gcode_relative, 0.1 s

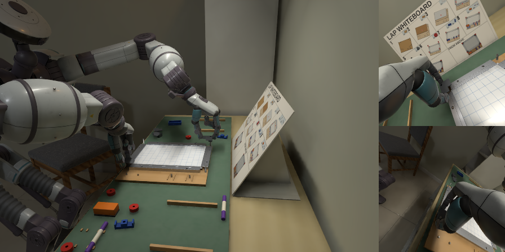R 566 -112 833, 4 1 -100, -2 100 1, 19, tips 22 31 153, 23 86 154, 9 55 79. L 839 80 854, 1 0 -100, -100 3 -1, 20, tips 23 -30 153, 23 -85 155, 9 -56 78. Base. Camera 933 -871 1242, -16 93 -34, 99 16 -4

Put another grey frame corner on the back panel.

T1 G91 G1 X0.0 Y0.0 Z0.0 A0.0 B0.0 C0.0 S3.8
T2 G91 G1 X0.3 Y0.3 Z-6.6 A0.0 B0.0 C0.0 S4.8
